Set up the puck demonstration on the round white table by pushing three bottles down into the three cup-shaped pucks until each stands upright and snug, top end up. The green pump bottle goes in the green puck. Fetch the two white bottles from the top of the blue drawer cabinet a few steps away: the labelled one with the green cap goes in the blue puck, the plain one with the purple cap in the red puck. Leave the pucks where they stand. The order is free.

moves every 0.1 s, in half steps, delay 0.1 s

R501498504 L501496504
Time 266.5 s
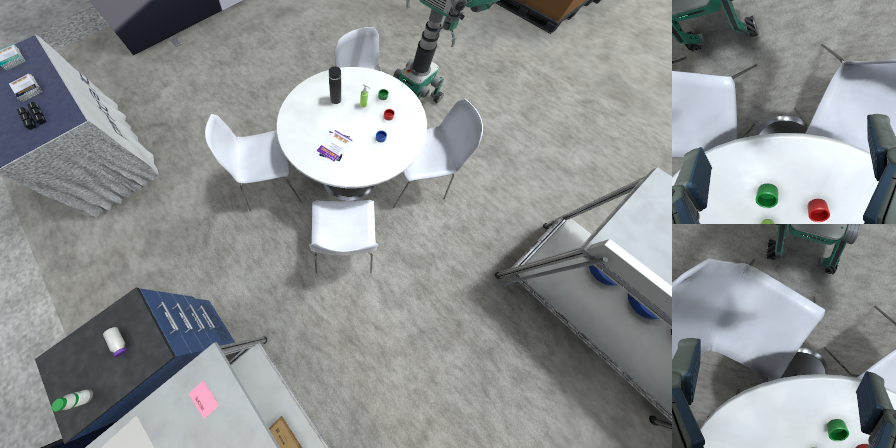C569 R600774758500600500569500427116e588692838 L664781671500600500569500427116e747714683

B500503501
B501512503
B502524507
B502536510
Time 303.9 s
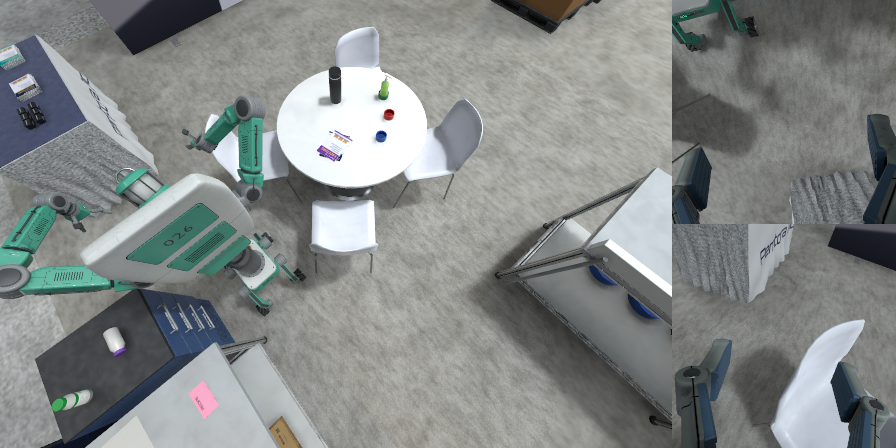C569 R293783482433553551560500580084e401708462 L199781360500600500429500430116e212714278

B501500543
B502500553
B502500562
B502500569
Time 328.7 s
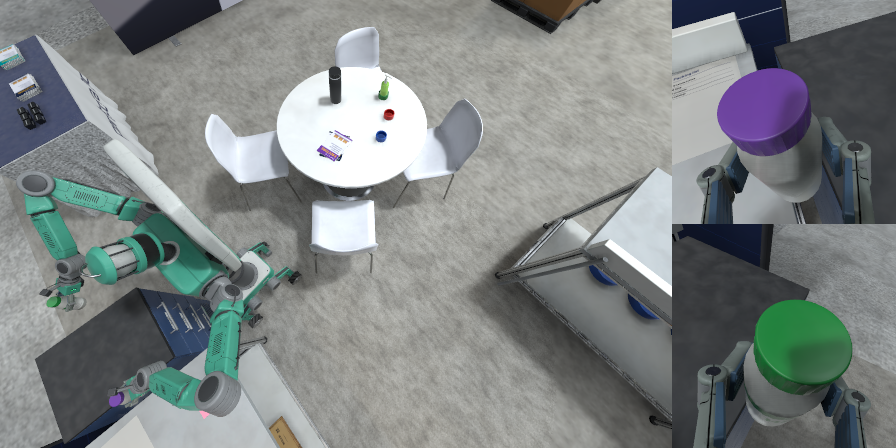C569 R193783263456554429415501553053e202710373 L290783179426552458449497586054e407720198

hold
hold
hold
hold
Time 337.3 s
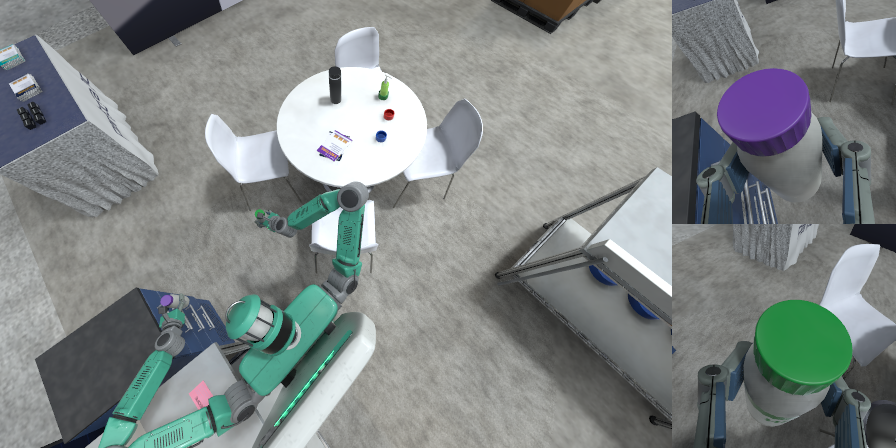C569 R401783366429554544553501585053e511710357 L316782268458550575587500549054e335722150

B491492499
B484485498
B477478497
L513492504500500502500 B470473496
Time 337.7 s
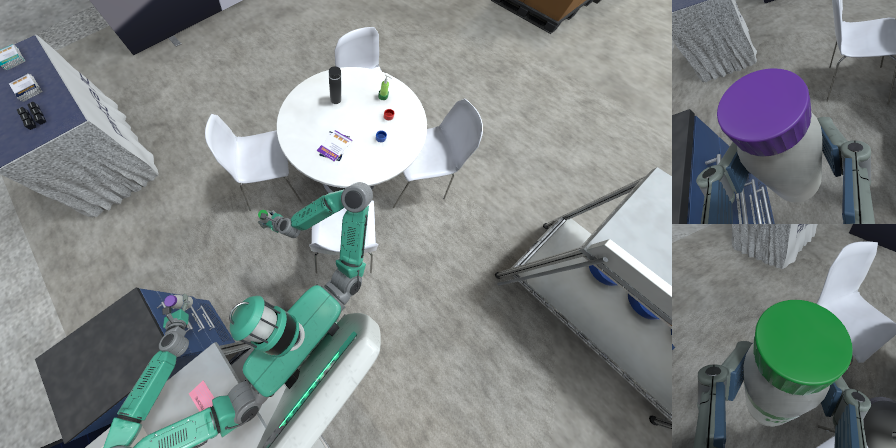C569 R407783366429555545553500584053e516710357 L322783268458550576587499549054e340722150

B464468495
B460464494
B455461494
B452458493
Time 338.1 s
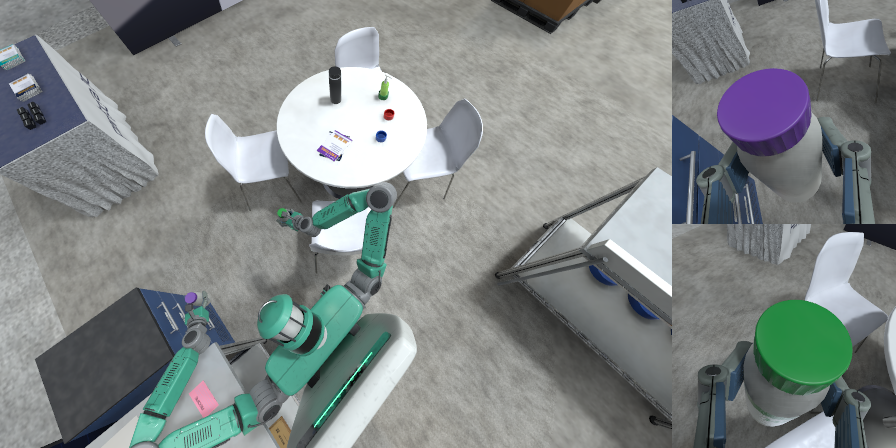C569 R431783368430554546555501584053e539711357 L344783272459550576588500547054e358722153

B449456493
B447454493
B445453492
B446452492
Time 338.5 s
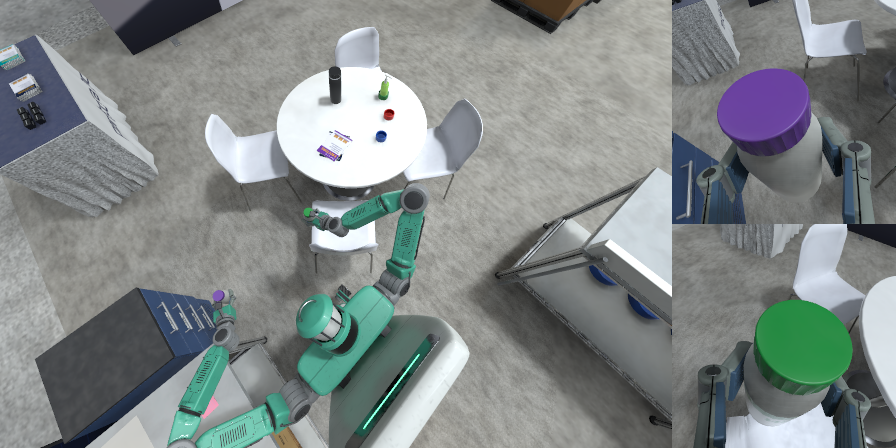C569 R462783368431555547556500583053e568710355 L374783274461550577589500545054e384722154

B447453493
B448454493
B451457493
B455460494
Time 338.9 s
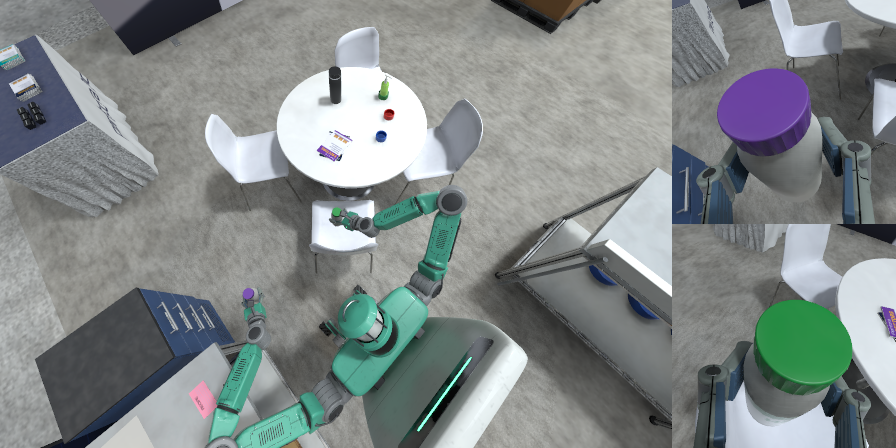C569 R495783368432554549558501581053e601710353 L405783276462550578590500543054e413722156

B459464494
B463468495
B469473496
B475478496
